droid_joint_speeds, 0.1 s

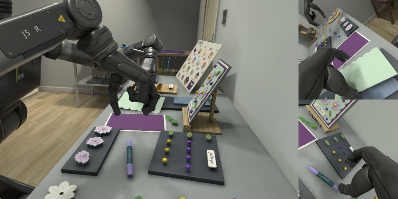R joints 87 72 -57 126 74 -82 44, 455 -279 143, -1 0 -100, 99 15 -1, 50, tips 15 14 124, 24 79 125, 6 79 125, -10 40 66, -22 39 60. L joints 74 36 -48 83 107 -93 -63, 506 135 69, -4 -14 -99, 28 95 -15, 92, tips 15 7 125, 24 -100 126, 6 -100 126, -9 -40 66, -21 -39 59. Torso joints 181. Base. Camera 452 -743 325, 9 94 -32, 100 -8 3

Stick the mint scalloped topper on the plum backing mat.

[0.00, 0.00, 0.00, 0.00, 0.00, 0.00, 0.00, 0.48, 0.000, 0.000, 0.000, 0.000, 0.000, 0.000, 0.000, 0.000, 0.000, 0.000, 0.000, 0.000, 0.000, 0.000, 0.000, 0.09, -0.17, -0.10, -0.03, -0.11, -0.04, 0.09, 0.04, 0.000, 0.000, 0.000, 0.000, 0.000, 0.000, 0.000, 0.000, 0.000, 0.000, 0.000, 0.000, 0.000, 0.000, 0.000, 0.000, 0.000, 0.000, 0.00]
